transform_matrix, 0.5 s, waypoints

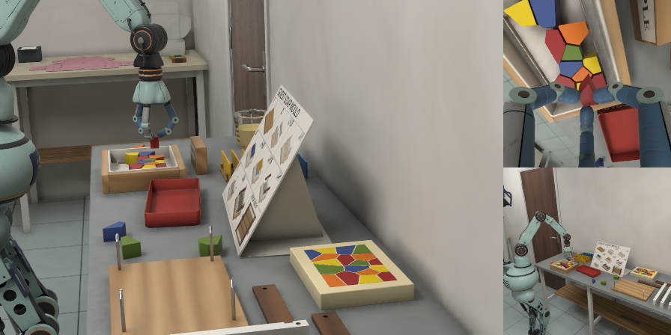R 395 -235 115, -2 -1 -100, 58 -81 0, 19, tips 0 -18 132, 15 8 133, -15 8 133. Base. Camera 185 -2310 586, 21 94 -26, 97 -23 -3
matrix: 0.814 0.581 -0.020 0.395 0.581 -0.814 -0.009 -0.235 -0.022 -0.005 -1.000 0.115; gripper: 0.019; thumb: 0.000 -0.018 0.132; index: 0.015 0.008 0.133; middle: -0.015 0.008 0.133
base: 0.000 0.000 0.000

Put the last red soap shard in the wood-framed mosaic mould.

matrix: 0.845 0.535 -0.020 0.422 0.535 -0.845 -0.003 -0.193 -0.018 -0.008 -1.000 0.080; gripper: 0.004; thumb: 0.000 -0.015 0.131; index: 0.010 0.006 0.130; middle: -0.009 0.005 0.129
